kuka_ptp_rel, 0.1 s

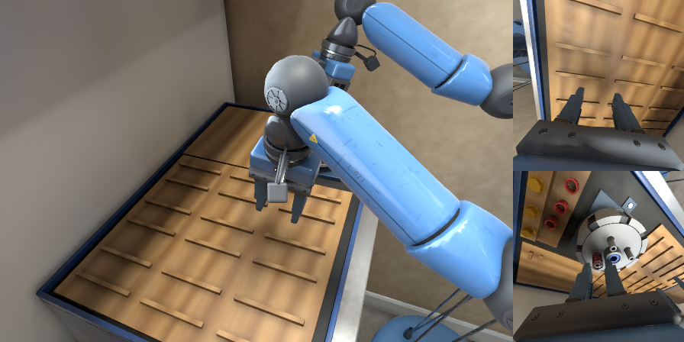R joints -11 11 109 17 -106 -41, 508 -66 109, 16 32 -93, -86 51 2, 25. L joints -4 -2 123 0 -113 -71, 426 189 82, 13 -1 -99, 96 25 13, 52. Torso joints 832. Base. Camera 208 501 476, 49 -59 -64, -80 -60 -6

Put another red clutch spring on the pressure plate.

R: PTP_REL {A1 0.00, A2 0.09, A3 0.13, A4 0.02, A5 -0.21, A6 0.07}
R: GRIP(33.3)
